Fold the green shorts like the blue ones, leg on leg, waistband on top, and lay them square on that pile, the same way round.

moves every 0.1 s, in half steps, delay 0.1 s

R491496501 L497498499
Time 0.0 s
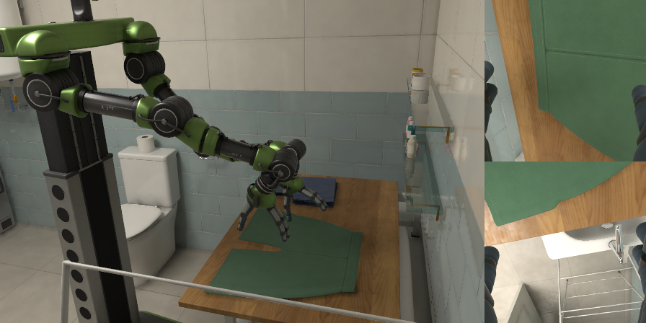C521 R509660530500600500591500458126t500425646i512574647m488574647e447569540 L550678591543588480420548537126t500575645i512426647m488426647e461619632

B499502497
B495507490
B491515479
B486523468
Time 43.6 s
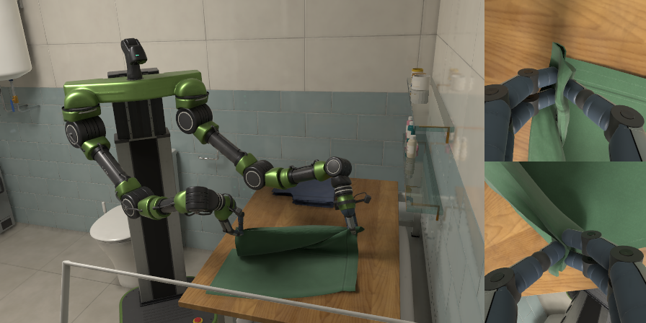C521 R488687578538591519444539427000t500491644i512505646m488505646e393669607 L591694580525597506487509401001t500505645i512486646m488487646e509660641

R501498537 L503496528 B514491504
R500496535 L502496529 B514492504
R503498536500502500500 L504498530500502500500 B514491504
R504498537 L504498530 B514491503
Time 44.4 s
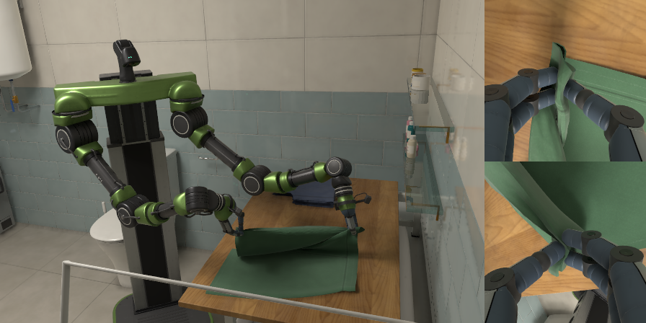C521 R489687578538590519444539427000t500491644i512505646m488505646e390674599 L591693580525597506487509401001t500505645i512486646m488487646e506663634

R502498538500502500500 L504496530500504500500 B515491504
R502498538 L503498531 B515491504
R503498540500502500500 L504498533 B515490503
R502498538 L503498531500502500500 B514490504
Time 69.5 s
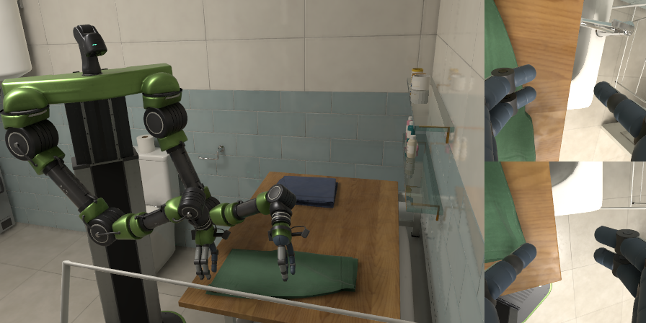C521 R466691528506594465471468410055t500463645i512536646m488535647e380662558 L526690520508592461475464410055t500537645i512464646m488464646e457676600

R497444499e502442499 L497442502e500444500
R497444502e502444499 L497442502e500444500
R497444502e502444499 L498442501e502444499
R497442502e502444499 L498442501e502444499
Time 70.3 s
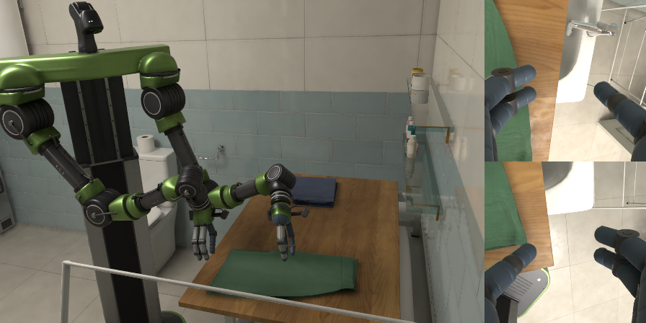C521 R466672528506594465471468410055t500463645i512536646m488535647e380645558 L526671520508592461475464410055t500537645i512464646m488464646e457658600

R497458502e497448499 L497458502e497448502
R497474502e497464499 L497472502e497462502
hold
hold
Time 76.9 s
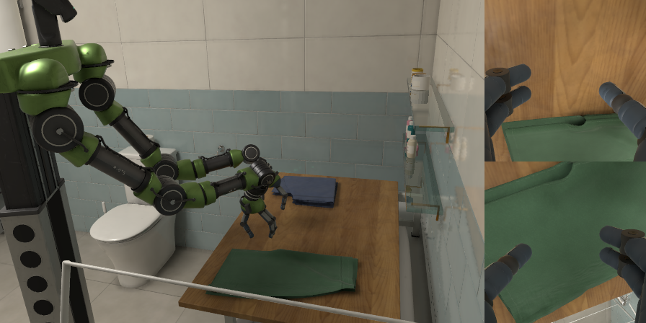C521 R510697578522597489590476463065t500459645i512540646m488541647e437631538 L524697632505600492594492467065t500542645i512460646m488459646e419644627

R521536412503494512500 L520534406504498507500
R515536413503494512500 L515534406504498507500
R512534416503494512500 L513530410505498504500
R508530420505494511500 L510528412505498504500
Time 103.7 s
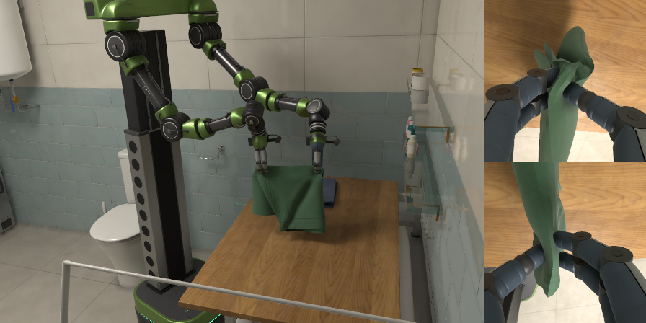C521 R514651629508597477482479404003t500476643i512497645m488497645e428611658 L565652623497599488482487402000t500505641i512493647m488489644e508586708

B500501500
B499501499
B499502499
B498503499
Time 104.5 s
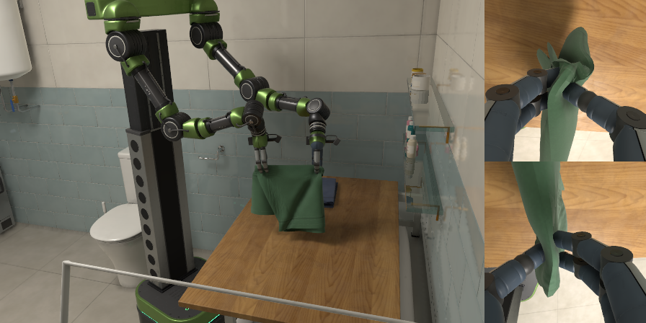C521 R515651631508597477481479404003t500476643i512497645m488497645e429611661 L565652624497599488482487403000t500505641i512493647m488489644e509586710

B496507498
B496508498
B497508498
B497509498
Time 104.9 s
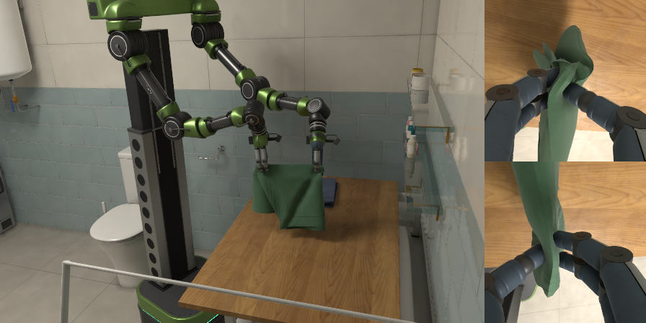C521 R515651634508597477480479404003t500476643i512497645m488497645e429611664 L565651627497599488481487403000t500505641i512493647m488489644e510586713

B496509497
B495510497
B496510497
B496510497
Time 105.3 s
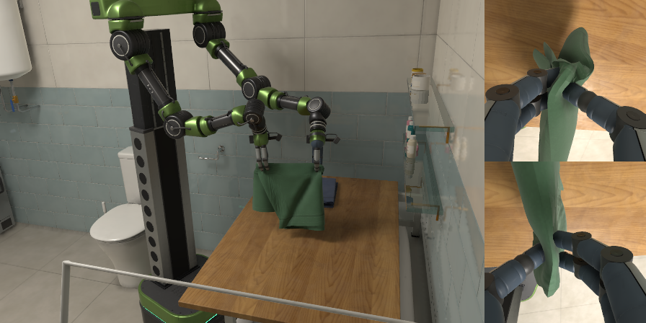C521 R516651637508597477479479404003t500476643i512497645m488497645e430611669 L566652630497599488480487403000t500505641i512493647m488489644e511586716

B496509497
B495509498
B496510498
B496510497
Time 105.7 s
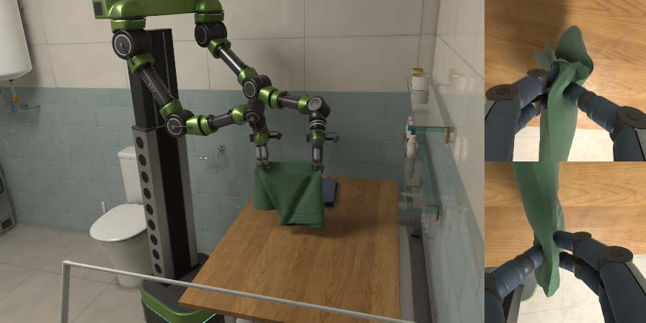C521 R516651640508597477479479404003t500476643i512497645m488497645e431611673 L566652632497599488479487403000t500505641i512493647m488489644e512586720

B496509497
B496508497
B497508498
B497507498
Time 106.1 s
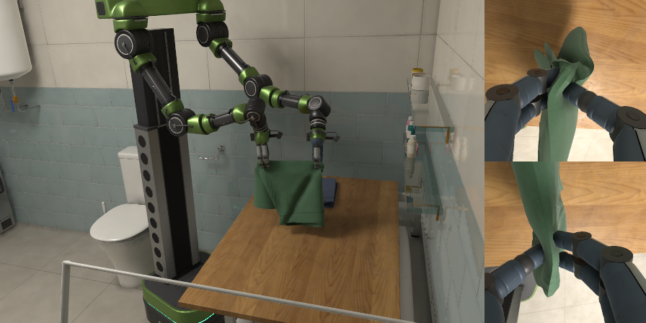C521 R517651644507597477478479405003t500476643i512497645m488497645e432611677 L567652635497599488479487403000t500505641i512493647m488489644e514586723

B497506498
B497506498
B498505499
B498504499
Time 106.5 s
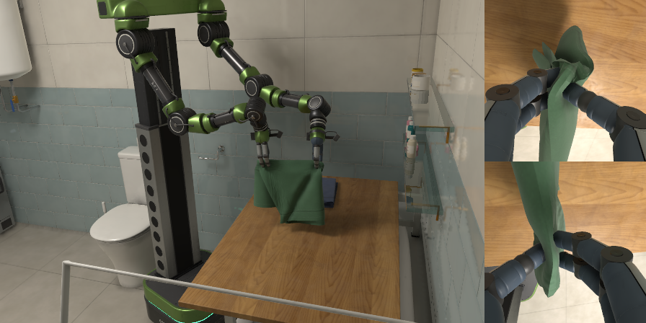C521 R517651646507597477477479405003t500476643i512497645m488497645e432611679 L567651637497599488478487403000t500505641i512493647m488489644e514586725

B499503499
B499502499
hold
hold
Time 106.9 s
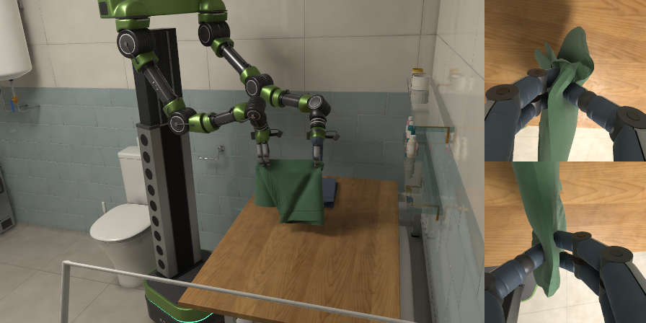C521 R517651647507597477477479405003t500476643i512497645m488497645e432611680 L567652638497599488478487403000t500505641i512493647m488489644e515586726

hold
hold
hold
hold
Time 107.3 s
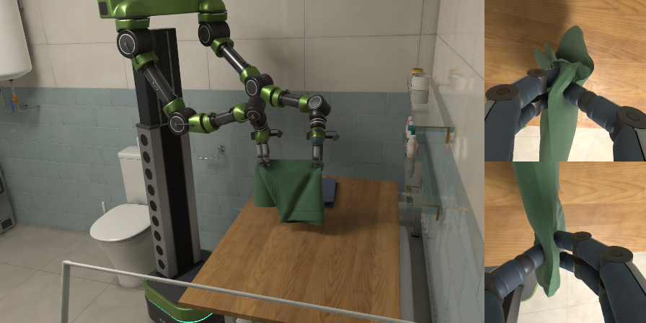C521 R517651647507597477477479405003t500476643i512497645m488497645e432611680 L567652638497599488478487403000t500505641i512493647m488489644e515586726

hold
hold
hold
hold
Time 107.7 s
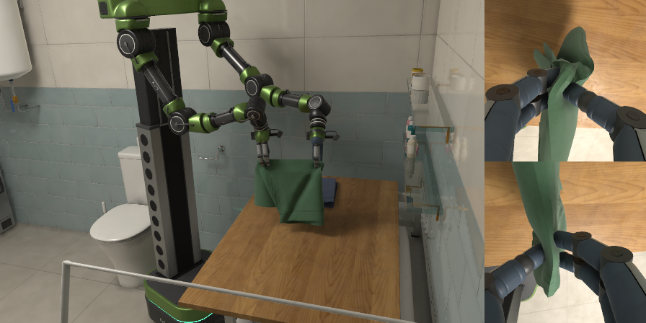C521 R517651647507597477477479405003t500476643i512497645m488497645e432611680 L567652638497599488478487403000t500505641i512493647m488489644e515586726

hold
hold
hold
hold
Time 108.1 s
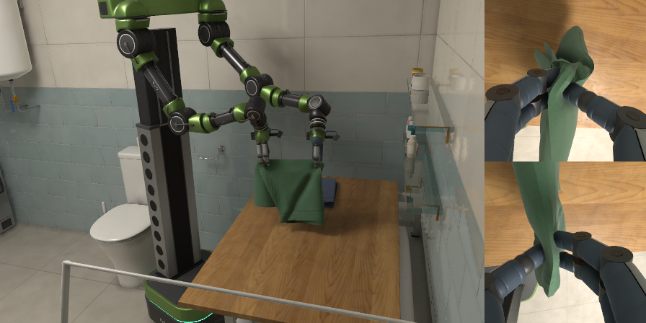C521 R517651647507597477477479405003t500476643i512497645m488497645e432611680 L567652638497599488478487403000t500505641i512493647m488489644e515586726

hold
hold
hold
hold
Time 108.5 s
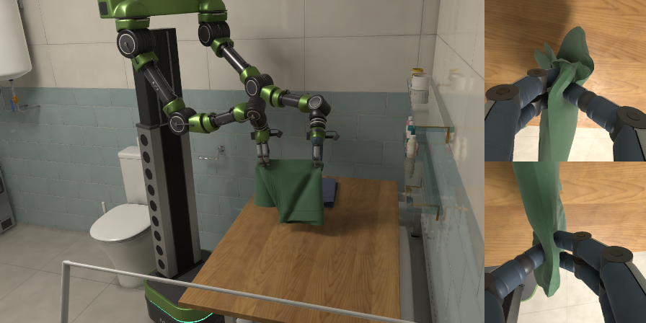C521 R517651647507597477477479405003t500476643i512497645m488497645e432611680 L567652638497599488478487403000t500505641i512493647m488489644e515586726

hold
hold
hold
hold
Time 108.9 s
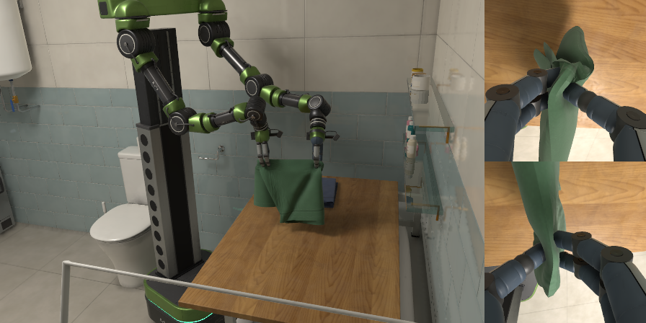C521 R517651647507597477477479405003t500476643i512497645m488497645e432611680 L567652638497599488478487403000t500505641i512493647m488489644e515586726

hold
hold
hold
hold
hold
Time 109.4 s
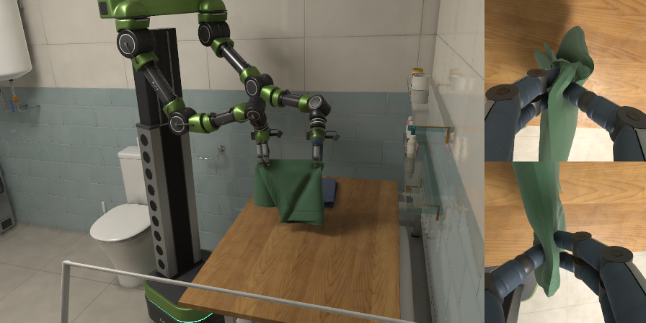C521 R517651647507597477477479405003t500476643i512497645m488497645e432611680 L567652638497599488478487403000t500505641i512493647m488489644e515586726

hold
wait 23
R492498498 L490498499 B501500502
R482498494500502500500 L480498491500502500500 B503500506
R473498491500504500500 L471498483500504500500 B504500510
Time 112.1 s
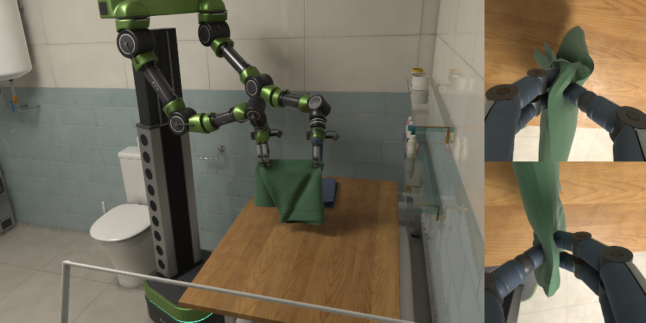C521 R517651647507597477478479405003t500476643i512497645m488497645e433611680 L567652638497599488478487403000t500505641i512493647m488489644e515586726

R467498488500506500500 L466498479500506500500 B505501512
R468498489500506500500 L466496479500506500500 B505501511
R474496492 L476496487 B503500507
L482496494
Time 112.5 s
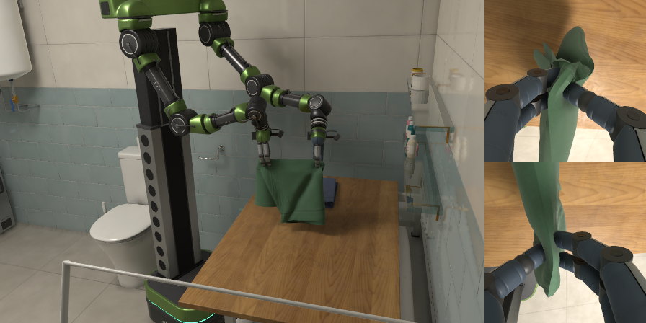C521 R518651647507597477478479405003t500476643i512497645m488497645e433613679 L568652638497599488479488403000t500505641i512493647m488489644e515586726

hold
L492494502
hold
hold
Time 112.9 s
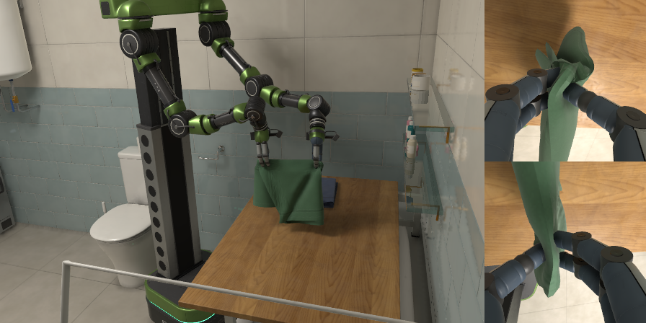C521 R516650647507597477478479405003t500476643i512497645m488497645e432613679 L566651638497599488478488403000t500505641i512493647m488489644e515587726

hold
hold
hold
hold
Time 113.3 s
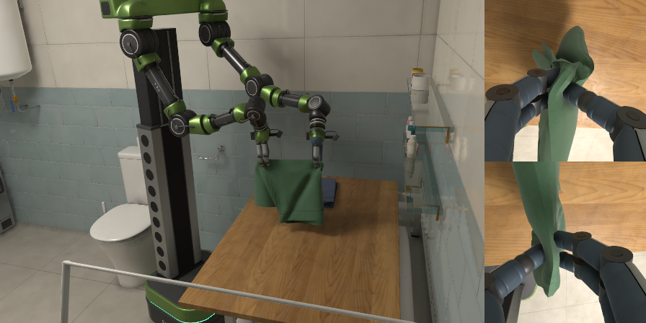C521 R517651646507597477478479405003t500476643i512497645m488497645e432613679 L567652638497599488478488403000t500505641i512493647m488489644e515586726

hold
hold
hold
hold
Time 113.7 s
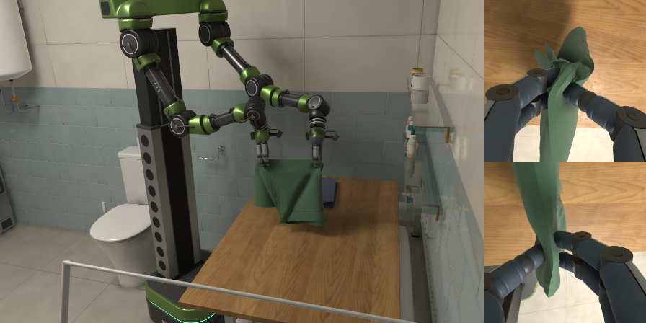C521 R517651647507597477478479405003t500476643i512497645m488497645e432613679 L567652638497599488478488403000t500505641i512493647m488489644e515587726

hold
hold
hold
hold
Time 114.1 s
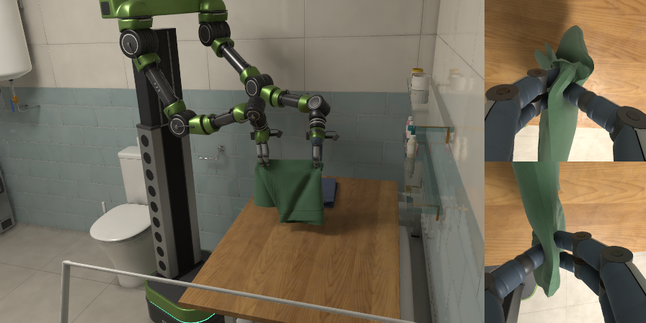C521 R517651646507597477478479405003t500476643i512497645m488497645e432613679 L567652638497599488478488403000t500505641i512493647m488489644e515586726

hold
hold
hold
hold
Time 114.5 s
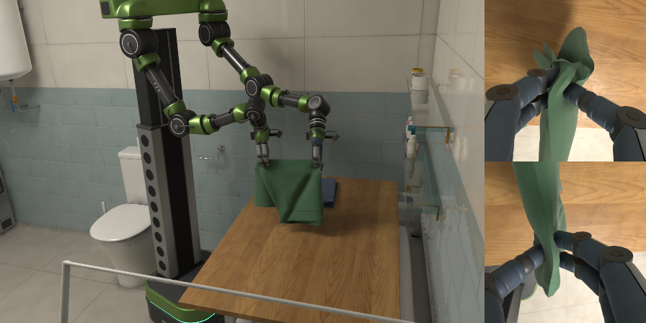C521 R517651646507597477478479405003t500476643i512497645m488497645e432613679 L567652638497599488478488403000t500505641i512493647m488489644e515586726

hold
hold
hold
hold
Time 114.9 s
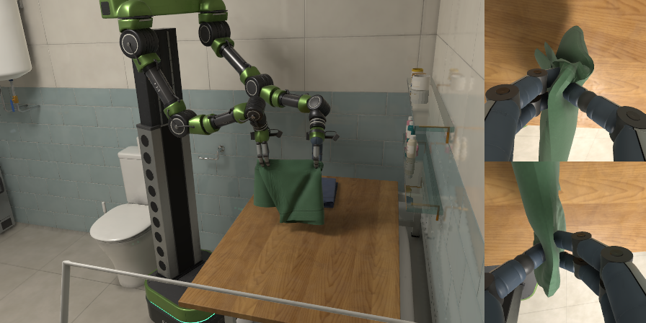C521 R517651646507597477478479405003t500476643i512497645m488497645e432613679 L567652638497599488478488403000t500505641i512493647m488489644e515586726

hold
hold
hold
hold
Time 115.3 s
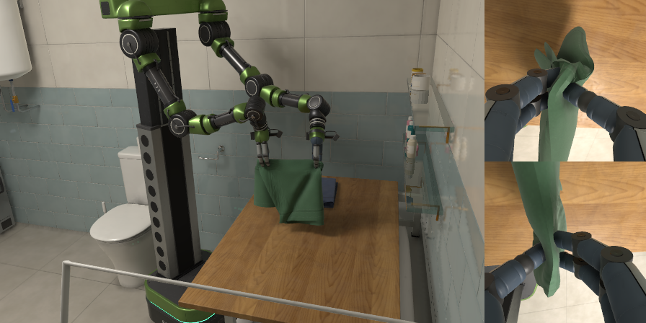C521 R517651646507597477478479405003t500476643i512497645m488497645e432613679 L567652638497599488478488403000t500505641i512493647m488489644e515586726

R501500509 L501500509
R504502514 L503502512
R507506519502500499500 L504504518
R508506521 L506506522
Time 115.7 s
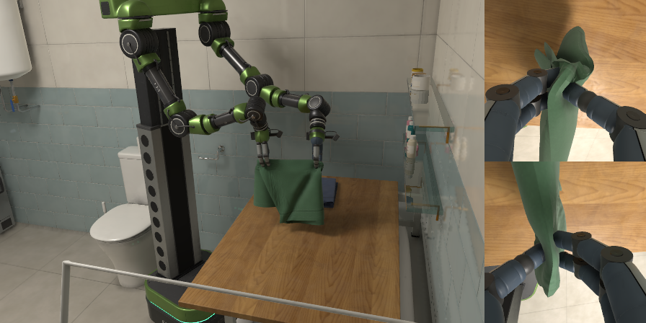C521 R517651648507597477478479405003t500476643i512497645m488497645e433613680 L567652639497599488478488403000t500505641i512493647m488489644e515587727

R510508524501502497500 L508508525497502499500
R511508526501502497500 L510508524
R511510529 L512508528
R512512530503502498500 L512508528
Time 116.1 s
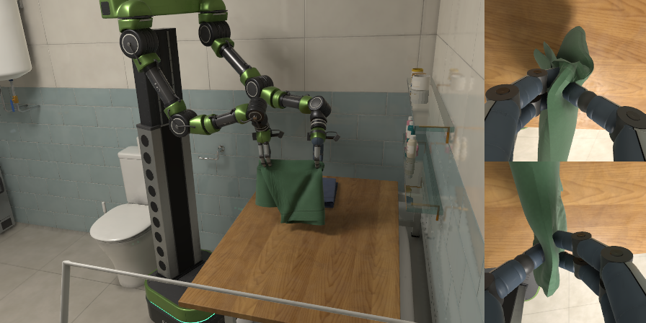C521 R519653651508597478477480405003t500476643i512497645m488497645e433613681 L569654642497599487478487403000t500505641i512493647m488489644e515589729

R513512532 L513510532497502499500
R514514534502502496500 L511512533
R513514537 L513512537
R514514538502502496500 L513512537497502499500
